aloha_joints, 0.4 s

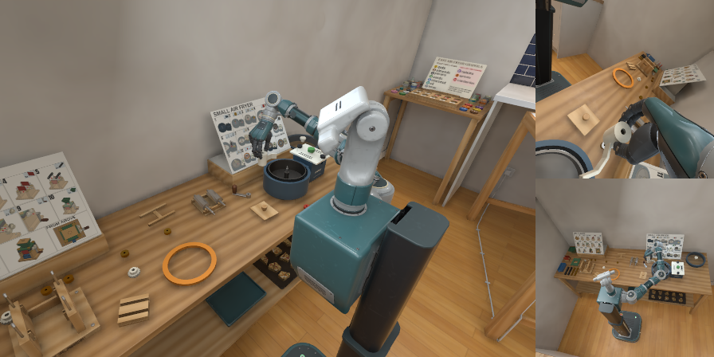R joints 87 45 -67 58 115 -104 -80, 587 -256 238, -1 0 -100, -20 98 0, 28, tips 15 25 124, 24 68 125, 6 66 125, -10 43 56, -22 42 51. Torso joints 672. Base. Camera -157 488 815, 57 -60 -55, -70 -71 5
[1.518, 0.780, -1.161, 1.016, 2.000, -1.814, -1.393, 0.29, 0.015, 0.025, 0.124, 0.024, 0.068, 0.125, 0.006, 0.066, 0.125, -0.010, 0.043, 0.056, -0.022, 0.042, 0.051, 0.672, 0.000, 0.000, 0.000]

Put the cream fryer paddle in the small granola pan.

[1.519, 0.779, -1.161, 1.018, 2.000, -1.814, -1.390, 0.14, 0.018, 0.046, 0.118, 0.022, 0.056, 0.123, 0.006, 0.057, 0.122, -0.011, 0.043, 0.056, -0.021, 0.041, 0.051, 0.673, -0.015, -0.082, 0.002]
